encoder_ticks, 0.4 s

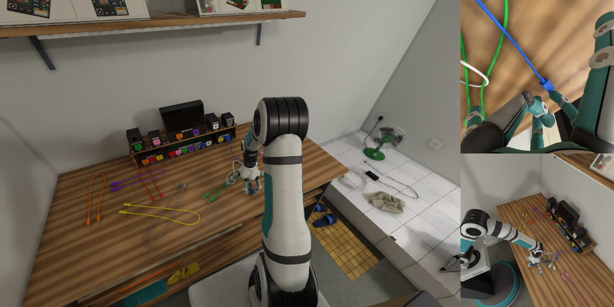R joints 20 33 110 -2 46 172, 491 -163 25, -16 3 -99, -97 19 16, 44, tips 0 28 100, 112 -36 130, 16 29 145, -16 23 147, -111 -36 129. Torso joints 631. Base. Camera 18 152 783, 67 -30 -68, -41 -91 0
2277,2422,3301,2028,2572,4008,44,0,28,100,112,-36,130,16,29,145,-16,23,147,-111,-36,129,631,0,0,2048

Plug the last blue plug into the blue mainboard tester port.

2277,2422,3300,2029,2572,4008,41,0,28,100,112,-36,129,16,24,147,-16,23,147,-112,-37,130,631,0,0,2048
